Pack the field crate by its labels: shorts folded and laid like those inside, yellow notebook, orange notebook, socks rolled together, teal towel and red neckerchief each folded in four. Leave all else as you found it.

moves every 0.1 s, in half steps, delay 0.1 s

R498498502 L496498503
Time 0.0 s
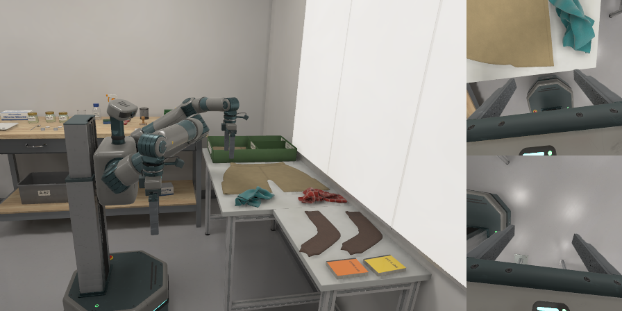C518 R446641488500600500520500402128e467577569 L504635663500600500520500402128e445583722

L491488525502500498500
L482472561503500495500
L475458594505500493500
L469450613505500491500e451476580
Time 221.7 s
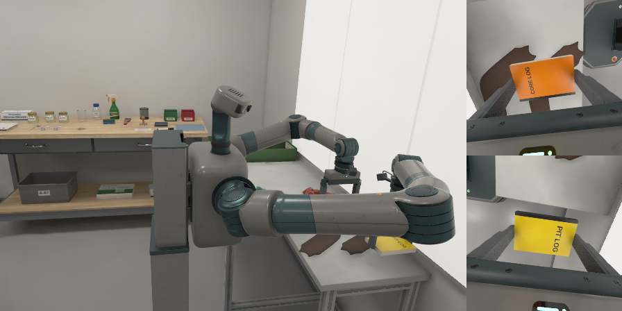C518 R637646478500600500598500520124e605575399 L615650544500600500402500480124e578582620

R489490576e528488567 L492474630e432502590
R487490577 L492474630e429502587
R486490575 L490474629e429504581
R488490570 L491478622e433506570
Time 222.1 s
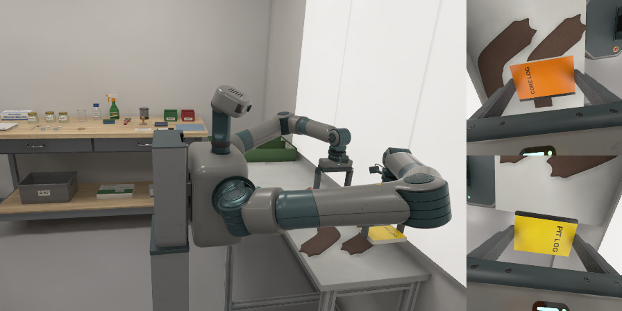C518 R636644489500600500598500520124e608573407 L614646563500600500402500480124e569582632

R491492550 L492484588
R496494527
L498494514
hold
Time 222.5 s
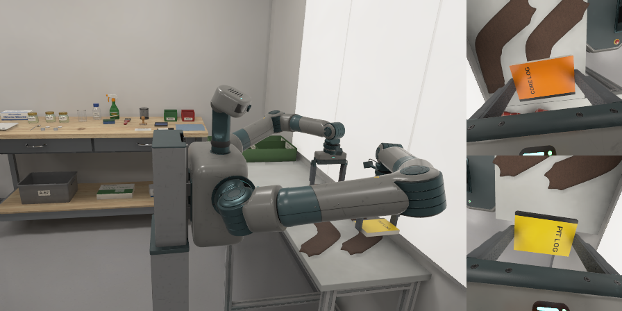C518 R635644497500600500598500520124e610572415 L613644577500600500402500480124e560583642

hold
hold
hold
hold
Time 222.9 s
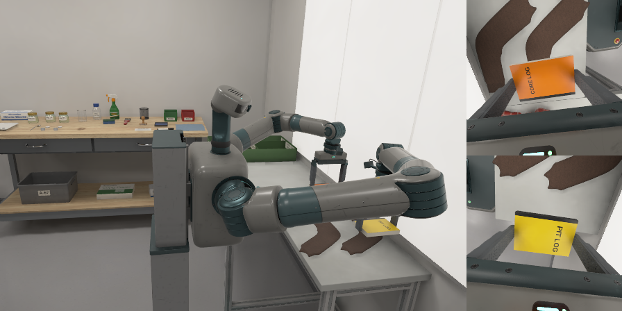C518 R635644497500600500598500520124e610572415 L613644577500600500402500480124e560582642

B496505500
B488512500
B479521500
B471529500
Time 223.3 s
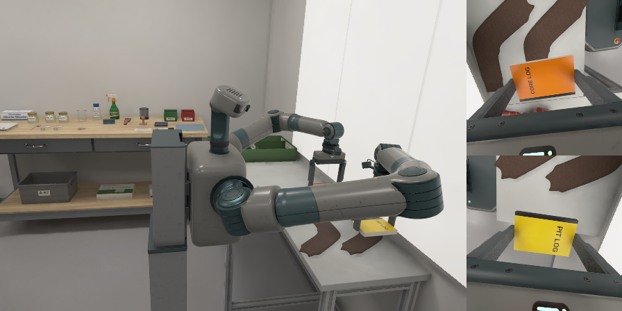C518 R632644499500600501598500520124e608572417 L611644578499600501402499480124e557582644

L491496505498500498500 B464537500
L494498503 B459542500
B456545500
B454547500
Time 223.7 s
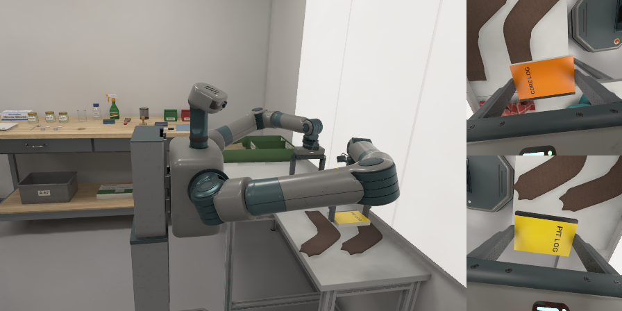C518 R613643512500600500598500520124e591572428 L591644592500600500402500479124e540582656

B454547500
B456545500
B460541500
R500500498 B465536500
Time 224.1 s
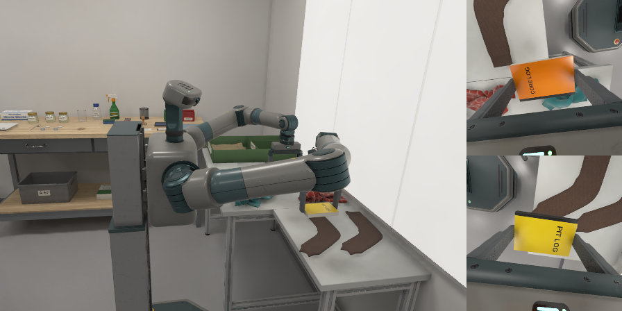C518 R590643527500600500598500520124e568572444 L568644607500600500402500480124e517583671

B471530500
B478522500
B487513500
B495505500
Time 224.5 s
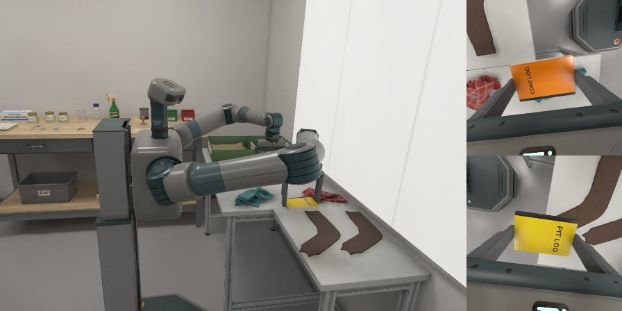C518 R575643537501600500598500520124e551572455 L554644617500600499402500480124e500583682

B500505501
B502510501
B502519502
B502526503
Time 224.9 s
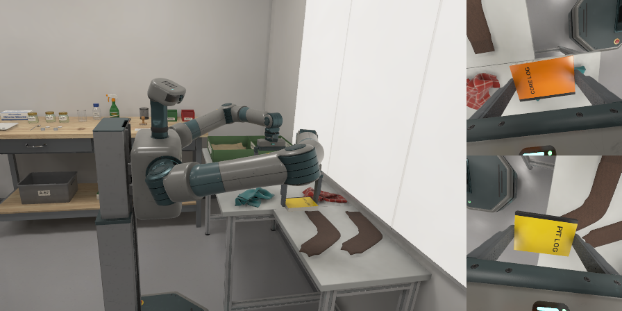C518 R576644539500600501598500520124e551572457 L554644619500600500402500479124e500583684

B502533504
B503539505
B504545506
B504551506
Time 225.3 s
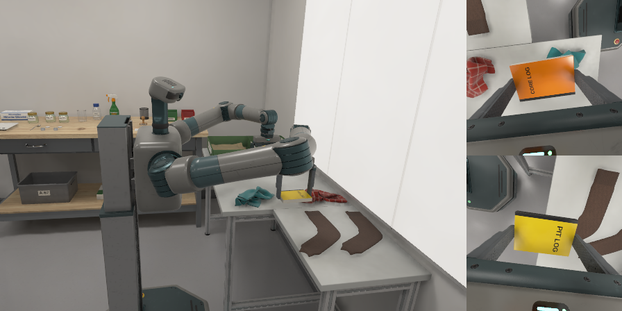C518 R573644556500600500598500522124e550572472 L550644636500600500402500478124e496583698

B504556507
B505560508
B505564508
B505567508
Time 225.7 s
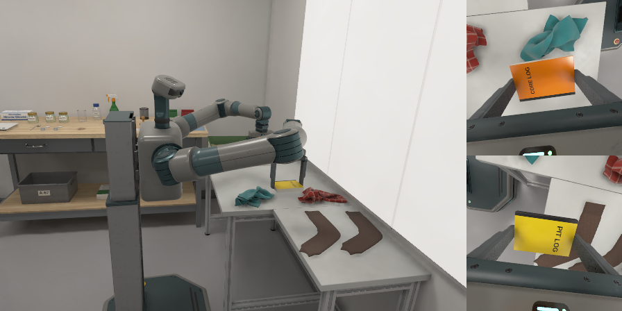C518 R570644584500600500597500524124e549572498 L545644663500600500403500476124e490583723

B506570509
B506572510
B506573509
B506574509
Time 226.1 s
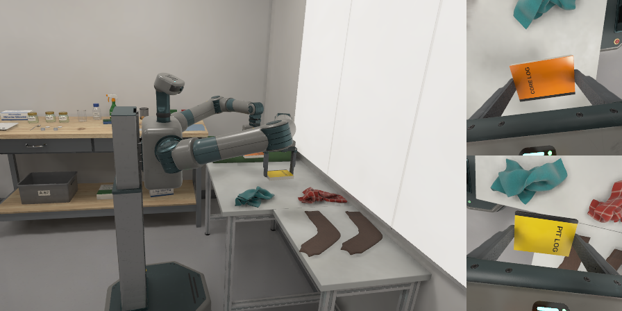C518 R565644618500600500596500527124e546572531 L538644696500600500404500473124e481583754

B506574509
B505572510
B505570509
B505568509
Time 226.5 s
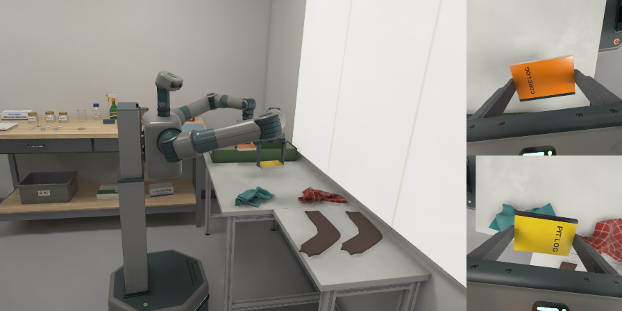C518 R559644653500600500596500529124e542572565 L530644731500600500404500471124e471583787

B505565508
B505561508
B505557507
B504552507
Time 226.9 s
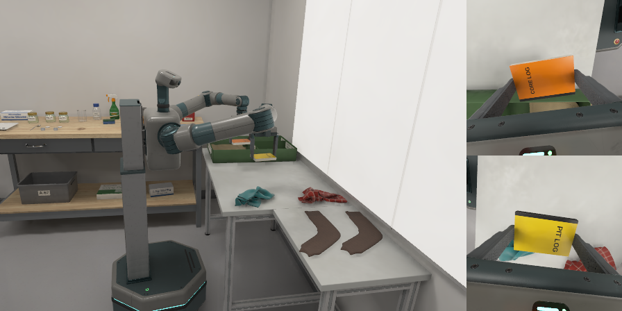C518 R552644684500600500595500532124e538572596 L521644760500600500405500468124e462583816

B503546506
B503540505
B503534504
B503528503
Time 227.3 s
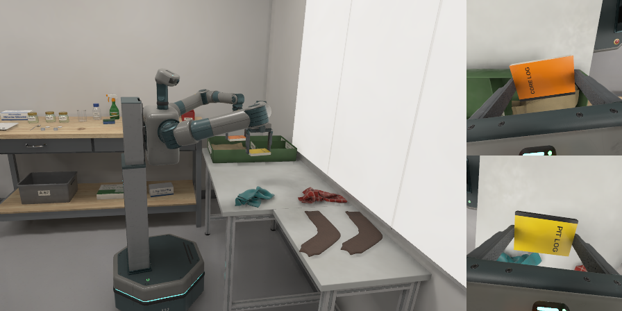C518 R547644705500600500594500533124e534572618 L515644781500600500406500467124e454583837

B502521503
B501513502
B501506501
B504505503
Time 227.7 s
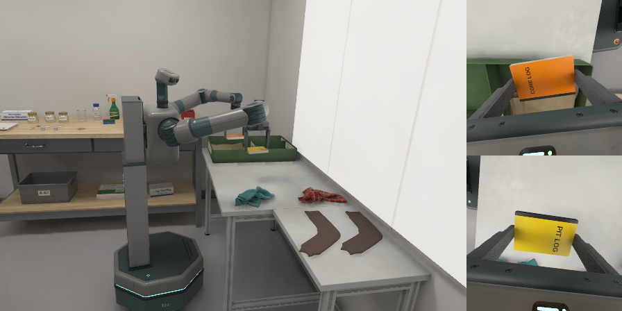C518 R545644714500600500594500534124e532572629 L513644790500600499406500466124e450583847

B510511509
B519520516
B527529522
B534536528
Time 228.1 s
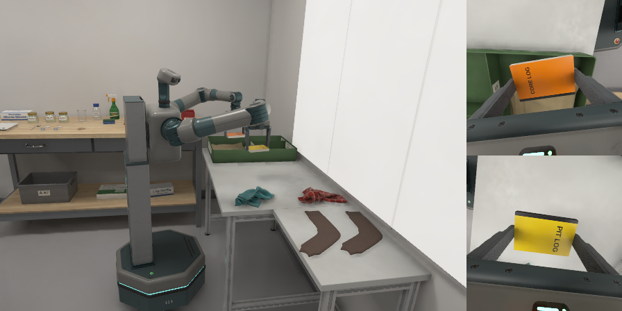C518 R548644724500600501593499537124e537572638 L513643799500600501407500463124e449583853

B539542534
B542546537
B544548538
B544547538
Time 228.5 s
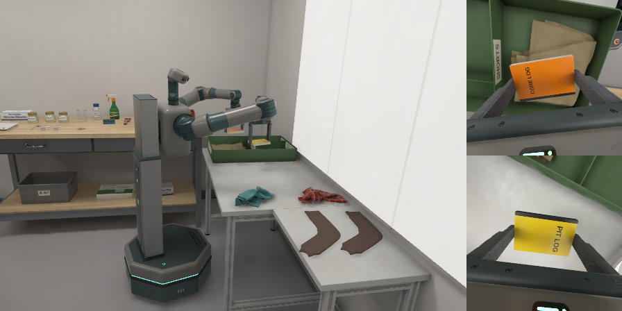C518 R554644764500600500589500546124e550572673 L511644835500600500411500454124e443583880

B542545537
B538541533
B533536529
B526529523
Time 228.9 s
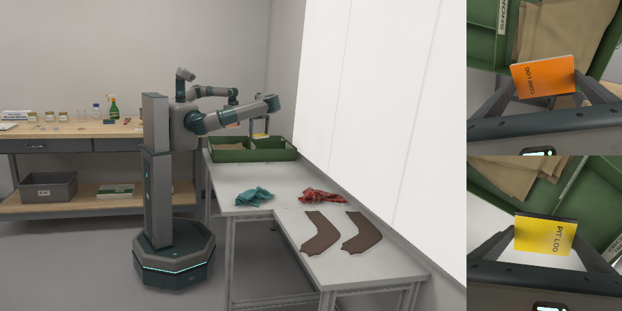C518 R556644804500600500583500555124e562572714 L506644870500600499417500445124e433583908

B519520516
B510510509
hold
hold
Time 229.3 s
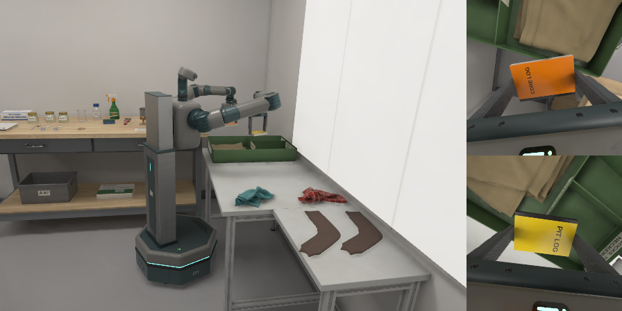C518 R555644820500600500581500559124e566572734 L502644884500600499419500441124e426582921

hold
hold
hold
hold
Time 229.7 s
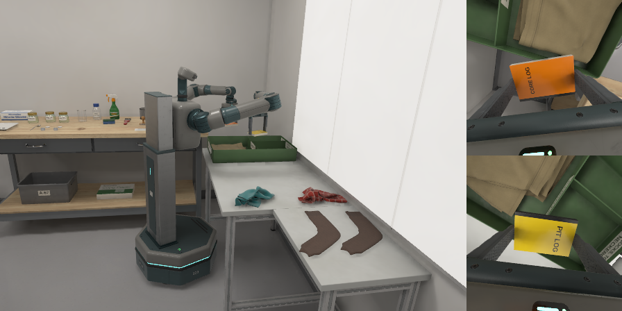C518 R555644819500600500581500559124e566572735 L502644883500600500419500441124e426583921

hold
hold
hold
hold
